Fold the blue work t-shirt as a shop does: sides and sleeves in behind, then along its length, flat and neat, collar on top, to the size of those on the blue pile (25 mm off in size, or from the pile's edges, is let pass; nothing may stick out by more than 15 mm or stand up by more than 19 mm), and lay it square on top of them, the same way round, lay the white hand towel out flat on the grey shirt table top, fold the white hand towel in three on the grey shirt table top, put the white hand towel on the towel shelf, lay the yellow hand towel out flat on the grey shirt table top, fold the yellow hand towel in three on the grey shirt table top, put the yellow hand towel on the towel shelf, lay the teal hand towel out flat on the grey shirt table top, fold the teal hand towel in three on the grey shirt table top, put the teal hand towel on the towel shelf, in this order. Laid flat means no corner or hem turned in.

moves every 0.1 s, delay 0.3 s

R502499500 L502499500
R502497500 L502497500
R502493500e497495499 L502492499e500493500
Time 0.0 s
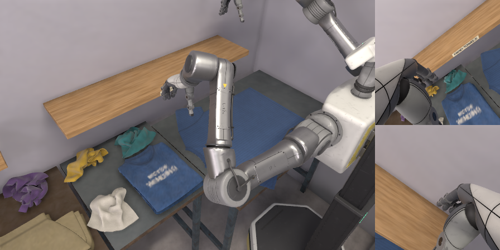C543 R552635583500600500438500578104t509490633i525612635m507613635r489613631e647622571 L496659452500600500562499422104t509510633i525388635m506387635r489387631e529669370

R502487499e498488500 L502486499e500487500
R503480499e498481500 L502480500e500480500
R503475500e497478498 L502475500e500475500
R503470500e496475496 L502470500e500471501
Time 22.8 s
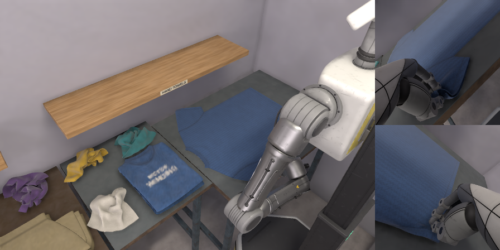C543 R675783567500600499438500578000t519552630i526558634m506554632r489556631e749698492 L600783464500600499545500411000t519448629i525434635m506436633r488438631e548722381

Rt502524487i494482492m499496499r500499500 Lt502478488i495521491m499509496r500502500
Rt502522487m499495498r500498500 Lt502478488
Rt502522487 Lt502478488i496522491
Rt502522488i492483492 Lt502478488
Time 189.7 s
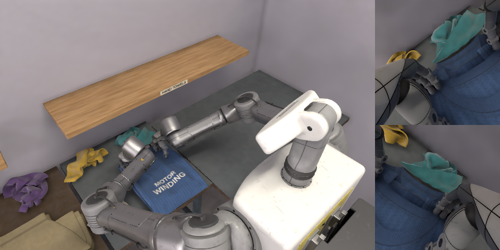C543 R469770494509598485444517581057t513515634i525587635m507587635r489588631e565686478 L438770468512598487564482425056t513485634i525413635m507413636r489412631e439695368

hold
Lm500501500
hold
hold
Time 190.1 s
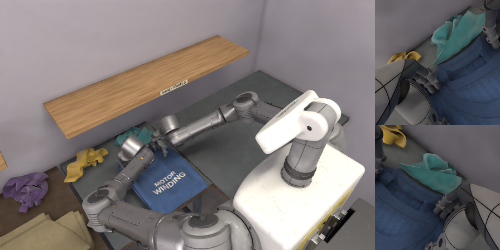C543 R468770496509598485444517581057t513515634i525587635m507587635r489588631e564686478 L437770469512598487564482425057t513485634i525412635m507411636r489412631e439695368

R501497499 L500497499
R501494500 L501494498
R501491499e496493501 L501491499
R502490498 L502490499
R504492495 L504492496i500501500
R506496492 L507496492
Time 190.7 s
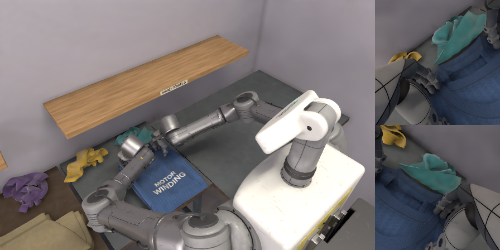C543 R468769496509598485444517581057t513515634i525587635m507587635r489588631e564685479 L437769469512598487564482425057t513485634i525412635m507412636r489412631e438695368

R508498487 L510498489
R509499486 L510499488
R508501489 L508500490
R506503493 L506503493
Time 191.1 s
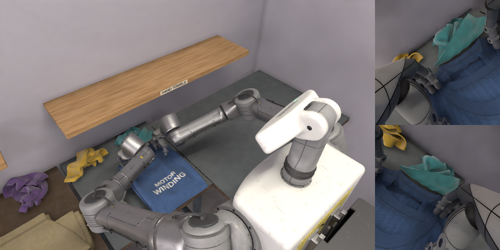C543 R469766494509599485444517581057t513515634i525587635m507587635r489588631e567684480 L439767467512598487564482425057t513485634i525412635m507412636r489412631e437694366

R504508496 L503508497
R502511498 L502513498
R501511498 L501512499
R500508499 L500508499
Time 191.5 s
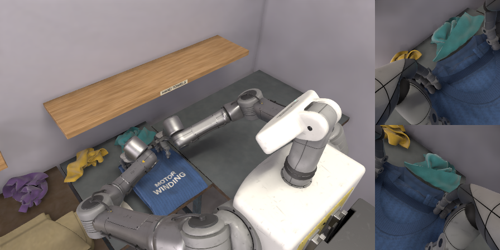C543 R472767490509598485444517581057t513515634i525587635m507587635r489588631e569685480 L442767464512598487564482425057t513485634i525412635m507412636r489412631e436696363

R499505500i500501500 L499506500
R498504502 L498506501m499498500
R497504503 L498505503
R497503504 L497505503i500497500m500496501
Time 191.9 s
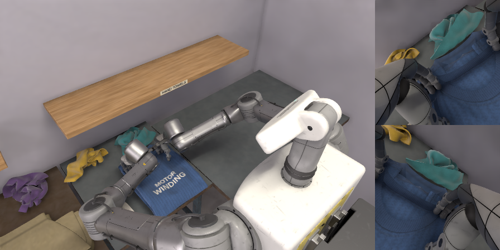C543 R472771490509599485444517581056t513515634i525586635m506587635r489588631e568687479 L441771464512599488564483425056t513485634i525413635m507414635r489412631e437698364

R497503505i500505501m500504501 L497504504e503497509
R496503506i501507501 L496504504i501493501m500495502
R496503506i501508501m500505501 L496504504i501491501m500494502
R496503506i501510501m500506501 L496504505i501490501
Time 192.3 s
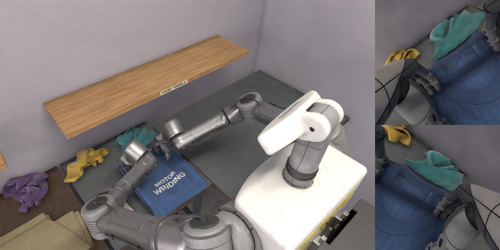C543 R471771491509599485444517581053t513515634i524583635m506585635r489588631e567687479 L441771465512599488564483425053t513486634i524418635m506415634r489412631e438697365

R497503506i501511500 L495504505i501489501m500493502
R497503506i501512500m500507501e491497497 L495504504i501488501
R498503505i501513500e492497497 L496504502i501487501m501492502
Re495500497 Li501487501
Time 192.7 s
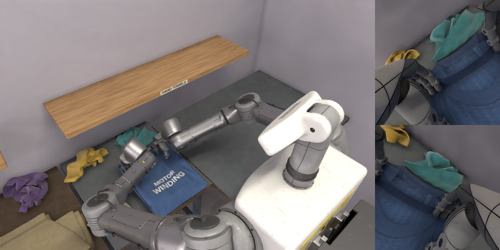C543 R469771493508599485444517581053t513515634i524582635m506585635r489588631e565687478 L439771467512599488564483425053t513486634i524418635m506415635r489412631e439697367

Ri501511501 Li501487500m500492501
Ri501511501m500506502 Li501487500m500492501
Li501487500
Ri501511500 Li501487500
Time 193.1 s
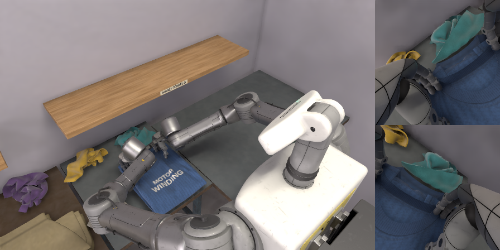C543 R469771494509599486444517581056t513515634i525586635m506587635r489588631e564686478 L438771468512599488564483425055t513486634i525415636m507414636r489412631e439696368

Rm500504501
hold
R500503501 L498503500i501487499
R501500502 L498500500
R501495502 L498496500
R500490502 L499491500
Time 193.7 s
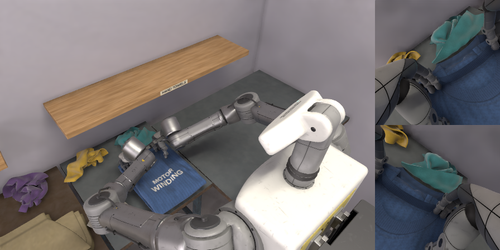C543 R469771494508599486444516581057t513515634i525588636m506588636r489588631e564686478 L438771468511599488564483425058t513486634i525412636m507411636r489412631e439696368

R500488501i500499500m500499500 L499488500i500502501m500502500
R500489500i499497500m500496499 L499489500500499501500i499506501m500505499
R500492501501500500500t500501500i499493500m500495499r500499500 L498492501501499502500t500499500i499506500m500506499r500501500
R499495505502500501500i500496500 L495495504502499502500i499503500
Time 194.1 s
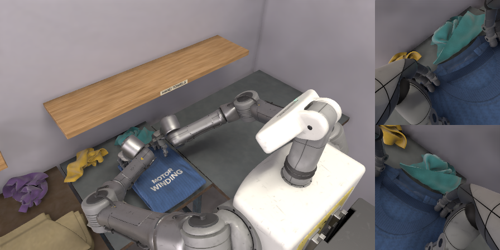C543 R468768495509599485444517581063t513515634i526596636m506591636r489588631e565684479 L437768469512598487564482425064t513486634i526403635m507408636r489412631e438694368

R498497510502500502500t500502500i500496500m500498500r500498500 L492497508502499501500t500498500i500504500m500503500r500502500
R497498514502500502500i500495500 L489498510501498501500i500505500
R496499514502500501500t500505499i500497499m500498499 L489498510501498501500i500505500r500502500
R497498510502500501500t500500499i500499500m500499500r500499500 L490498507502499501500t500497500i500501500m500501500
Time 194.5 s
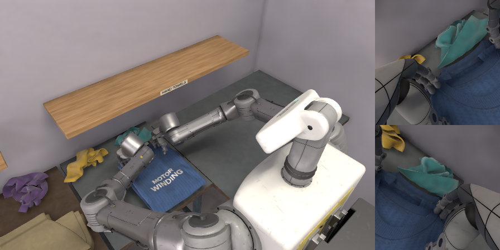C543 R467766497508599487444515581056t513515634i525589636m506586636r489587631e565684479 L435766471510599489566485426056t513485634i525410636m507414635r489413632e438694369

R498498505t500501500i500499500 L494498504t500492499i500502500m500502500
R500498502t500499500 L497498501501500501500t500500499i500501500m499500500
Lt500502500m500499500
Rt500499500 Lt499504500
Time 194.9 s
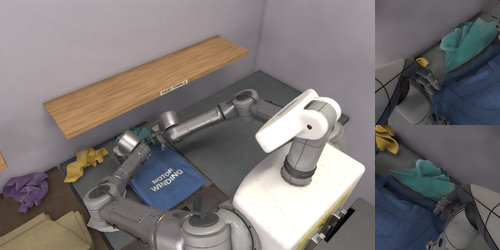C543 R466766502507599489444513582052t513517634i525586635m506585635r489585631e563684479 L431766474509599491567487427049t513481634i525414636m507416635r489415632e440693371

hold
R501501499t500501500i500499500m500499500r500499500 L501500499t500500501i500501500m500501500r500501500
R502503500t500501500 L501503498t500499500
R502505500501500501500t500502500i500497500m500498500r500498500 L501506498501500501500r500502500
R503508501502500501500t500505500 L501509497t500495499i500503499m500502499
